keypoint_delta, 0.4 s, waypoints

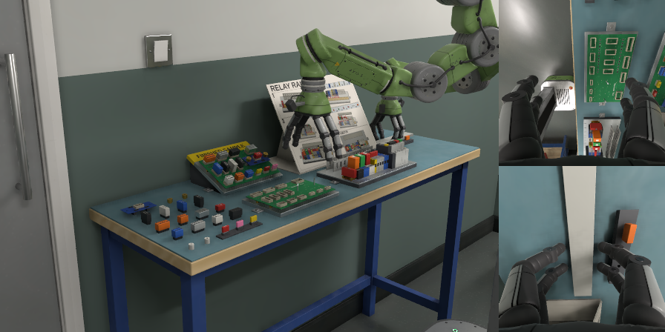R 514 529 2081, 0 100 0, 68 0 -73, 48, tips 18 -32 147, 18 32 147, -18 32 147, -18 -32 146. L 155 382 1396, 0 100 0, -66 0 75, 126, tips 18 74 147, 18 -74 147, -18 -74 147, -18 74 147. Base. Camera 545, 0 29 96, 100 1 0

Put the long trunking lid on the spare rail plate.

R501502500502500497496501503t500502500i500497500m500497500r500502500 L499500500502501500502499499 B500500500
